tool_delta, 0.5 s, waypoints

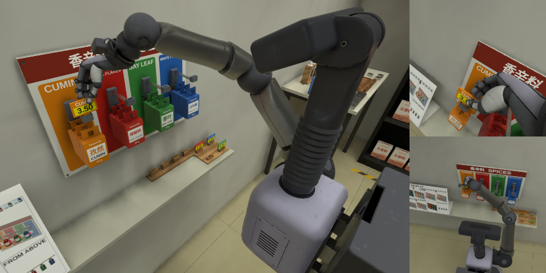R -260 258 499, -32 89 -33, -80 -7 59, 13, tips 13 27 105, 18 53 105, 3 52 105, -10 51 102. Base. Camera 1522, 3 58 81, 100 -4 0

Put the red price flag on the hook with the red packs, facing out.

R326417446500500503513t500493500i500505500m500507500r500509500 B500500500
